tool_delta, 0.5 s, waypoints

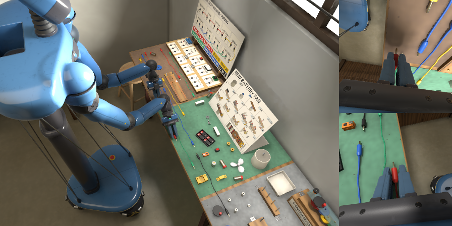R 33 1319 836, 29 64 -71, -93 0 -37, 17. L -77 1290 1114, 14 93 -35, 93 0 38, 10. Base. Camera 1339, 0 80 61, 100 0 0

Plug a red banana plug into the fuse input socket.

R498500501501500499483 L500499500500500500490 B500500500
